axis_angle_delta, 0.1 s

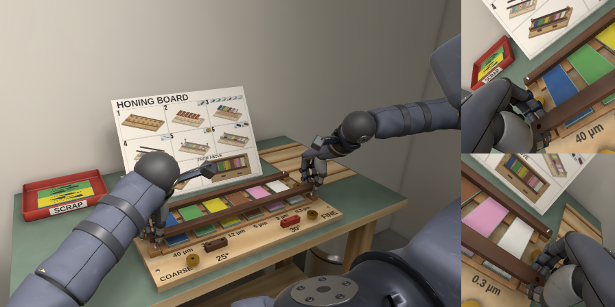R 534 -144 51, 0 0 -100, 100 6 0, 17, tips 14 31 124, 20 63 126, 3 63 126, -12 55 122, -28 57 109. L 509 291 51, 0 0 -100, -100 -6 0, 17, tips 15 -30 124, 21 -62 125, 4 -62 126, -13 -56 122, -28 -58 109. Base. Camera -68 403 496, 82 -41 -41, -44 -90 1

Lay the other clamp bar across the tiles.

right position: 0.0 0.0 -0.1; rotation: 0.32 -0.73 -0.60 0.1; gripper: 0.2; thumb: 0.2 1.7 -0.6; index: 0.0 -1.2 -0.4; middle: 0.0 -0.7 -0.3; ring: 0.0 0.0 0.0; little: 0.0 0.1 0.0
left position: 0.0 0.1 -0.1; gripper: 0.2; thumb: 0.1 -1.5 -0.4; index: -0.1 1.0 -0.3; middle: 0.0 0.6 -0.2; ring: 0.0 0.0 0.0; little: 0.0 0.0 0.0
base: 0.0 0.0 0.0
